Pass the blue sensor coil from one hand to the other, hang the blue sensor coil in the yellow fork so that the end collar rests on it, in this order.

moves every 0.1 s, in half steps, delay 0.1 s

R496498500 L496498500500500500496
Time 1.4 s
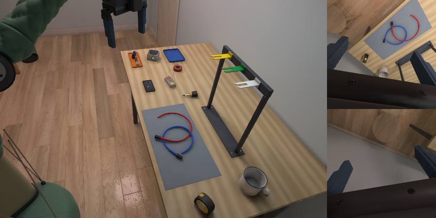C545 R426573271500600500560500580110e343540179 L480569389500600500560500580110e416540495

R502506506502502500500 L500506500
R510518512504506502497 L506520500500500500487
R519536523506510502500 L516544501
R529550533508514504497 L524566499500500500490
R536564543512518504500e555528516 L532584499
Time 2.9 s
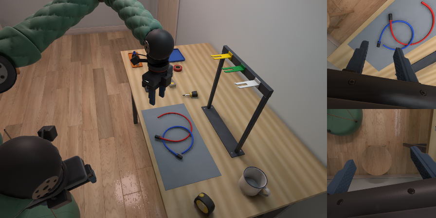C545 R456623304493595531590493543091e378566191 L504632389499600500560500580034e436564495

R548578552514524507497 L536598499500500498489
R546578552514522505500e553566532 L536598497
R546576550514522505500e549562534 L536598499500500498490
R546576552514522505500e549564538 L536596499
R548576552514522505495e547572538 L536596499500500498494
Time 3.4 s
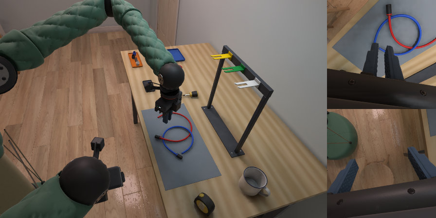C545 R468643316494591542597495524088e388578197 L514657389499600500560500580013e444576493

R550578552514524505500e546574542 L536594499
R550574550514522505500e540574540 L532586499500500500495
R546574550514522505500e538574542 L526572499
R542566544514520505497e534568539 L518550501
R533552535510516502500e527558535 L506526500
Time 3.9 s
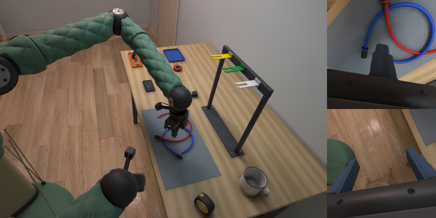C545 R482663330499584554600499504080e399595206 L523680389499600500560501580000e451596490

R523534525506512500500 L500504500
R513518515504508500500
R506506504
hold
L498498500
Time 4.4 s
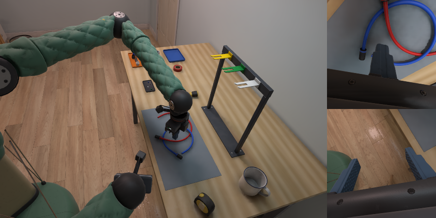C545 R487671335502582557600501497080e402603211 L524682389499600500560500580000e452599489

hold
R496496500
hold
R494494500 L496492502
R494492500 L494490502
hold
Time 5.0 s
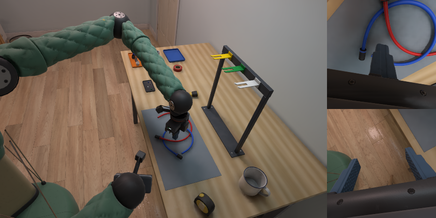C545 R487671335502582557600500497080e402603210 L524682389499600500560500580000e452599489

hold
hold
L500512492
L505528486
L505548482
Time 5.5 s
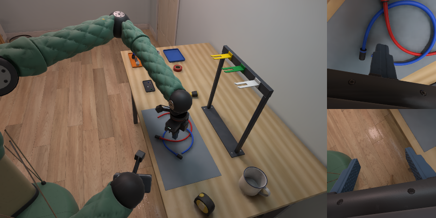C545 R486670335502582557600500497080e402602210 L524684388499600500560500580000e453604488

L505556484
L500554488500500498500
L496542490
L487520483
L477504473
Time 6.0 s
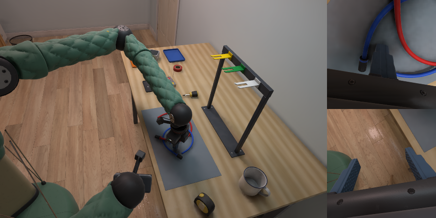C545 R486670335502582557600500497080e402602210 L525696384499600500560500580000e454614486

L467498463
L464496455
L462496450
L464496451
L464498455
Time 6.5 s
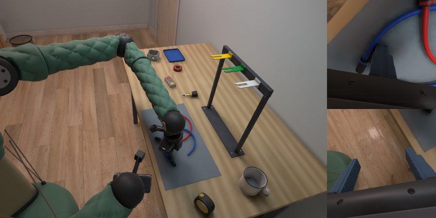C545 R486670335502582557600500497080e402602210 L517697373500600500560500580000e456625482

L469494463
L481484479
L494470500
L501446518498502502500
L507424534496506502510
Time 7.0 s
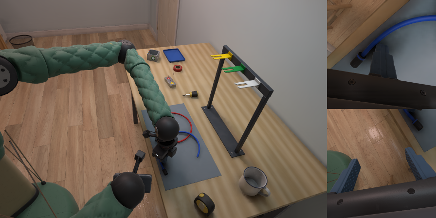C545 R486670335502582557600500497080e402602210 L512695367500600500560500580000e457628480

R502500508 L510412556494512504500
R509502520 L509412572492520508518
R520508539 L509416578490522508500
R532512555500500500497 L507418578488524508508
R541516568 L507420578488524510500
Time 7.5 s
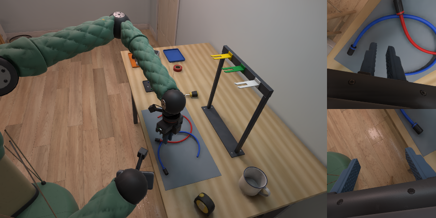C545 R489671339502582557600500497080e405604215 L515675382495600495570507571018e451594490

R547518576 L509418578488524510508
R547518578500500498500e548526598 L505422576490522510500
R547518580500500498497 L505424574490522508508
R543516572 L501436564492518506500
R537518566 L500446554494514506506
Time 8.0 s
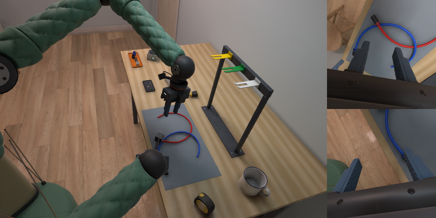C545 R502677359501582557600501497074e416609235 L517655402485598486582520554042e437563494

R530508547 L497462536496510504500
R519504531 L497476522498506502500
R507500514 L496486510
L496492502500502500500
L496496500
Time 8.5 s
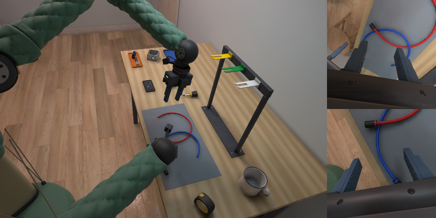C545 R509680371501582557600501497074e420613249 L517646411481597484585525546048e431557496

hold
hold
hold
hold
R498498498
hold
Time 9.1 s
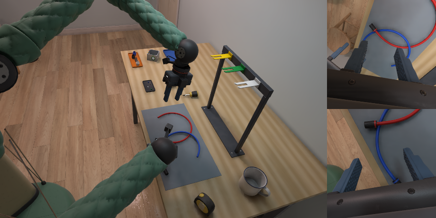C545 R509680370502582557600500497074e420612249 L517646412481597484586525545048e431557496

hold
L496496498
hold
R498498498500498500495
R498502496498496500500
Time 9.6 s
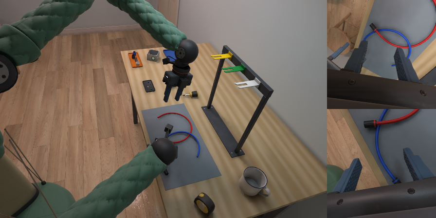C545 R509680370502582557600500497074e420613249 L517646411481597484586525545048e431557496

R496508494494490500479
R494516492488482498500 L498496500
R494524488484476497482
R497530486484472497500
R495538486484474497488
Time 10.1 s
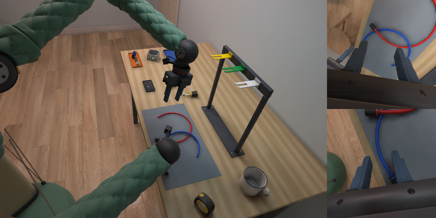C545 R509685368495587550599500512035e421613253 L517647411481597484586525545048e431557496

R494546492486480497500
R496542496490486500500
R496532500
R496520500
hold
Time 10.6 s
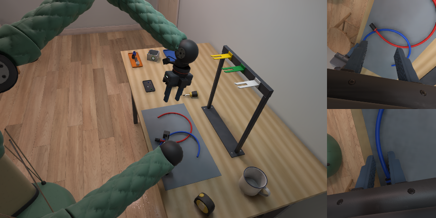C545 R508697367489591541597501525023e423617260 L517647411481597484586525545048e431557496

R496498500500500498497
R496498500500500498497
R498498500500500500500
R498498502500500500480
hold
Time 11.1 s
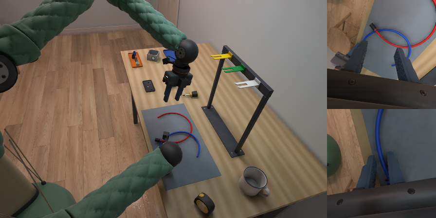C545 R508697367489591541597500525007e423617260 L517646411481597484586525545048e431557496

hold
hold
R496498500
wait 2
R496482500 L498490498
R498466500500498498500 L498484494
R500442496498488492500 L500480492502502500500
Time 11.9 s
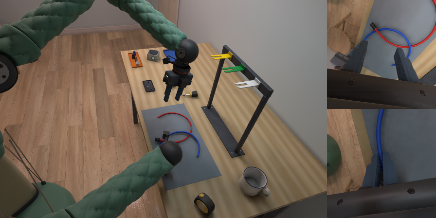C545 R508694367490591541597499526007e423615259 L518645411481597484586525545048e431557496

R502426494499478486500 L500478492
R506418492497472482500 L502468488502502498500
R506420492497468480500e506458512 L503458484502502498500
R506422492497468478500 L505452480502504498500
R508420492497468478500 L505448480504504498500
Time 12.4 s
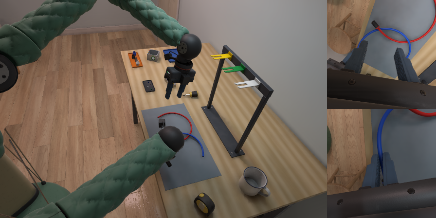C545 R510677365494593537588487547007e423606257 L519638408481597486587523544048e433558495

R506424492497468480500 L507448478504504498500
R506420492497468478500 L507446478504504500500
R506420492497468478500 L505446478504504500500
R506424494497468478500 L505446478504504498500
R508428496497470476500 L505446478504504498500
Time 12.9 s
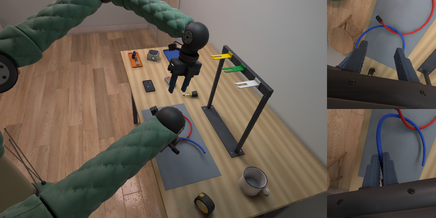C545 R513657363502594534566473570007e422593254 L521625402481598490588521542048e437561493

R508432498497470476500 L505446478504504498500
R510436500497472474500 L505448478504504498500
R512442500499474472500 L505446478504504498500
R512442502499474472500 L505444478502504498500
R512446502499474472500 L505446478502504500500
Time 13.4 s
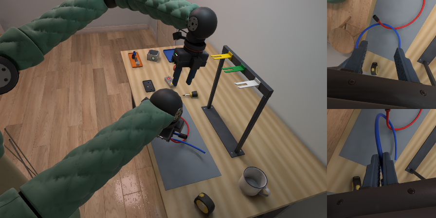C545 R516641363516593534538463585007e421584251 L524612396483598494590518539048e444565490

R512450506499474470500 L505446478504506500500
R512454508501476470500 L505446478504506498500
R514454509501478470500 L505446478504504498500
R516456509503478468500 L505446478504504498500
R514458511503478468500e500504500 L505446478504504498500
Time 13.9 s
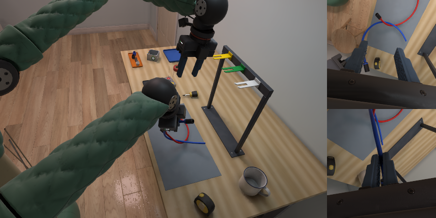C545 R521629365532586539507457590007e419580248 L526598390483599499592516536048e447553483

R514462513503478466500 L505446478502504498500
R513460515503478466500 L505446478502504498500
R513462515503480468500 L505444478504504498500e512444454
R514464513503480468500 L505446478504504498500e512446452
R514464513503480466500 L505446476504504498500
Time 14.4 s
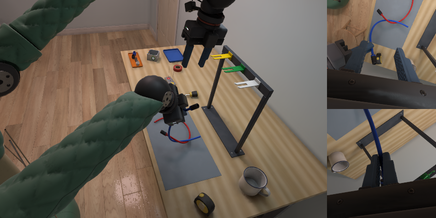C545 R525619369547573549476457587007e418580244 L529585385484599503593514533048e447539474

R514460513503478466500 L507448478504504498500
R511456514503478466500 L507446478504504498500
R511452514503480466500 L505452482
R509444514505480468500 L503454484502504498500
R508430512503480470500 L500464488
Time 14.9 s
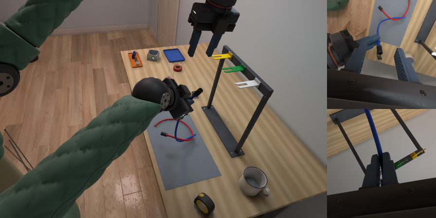C545 R530609372556556561448467579007e417583241 L531572379485599506595512530048e448528465

R504420508503484474500 L498474490
R500430504503490482500 L498480492502500500500
R498450502502494490500 L498482494
R496474500 L498488496
hold
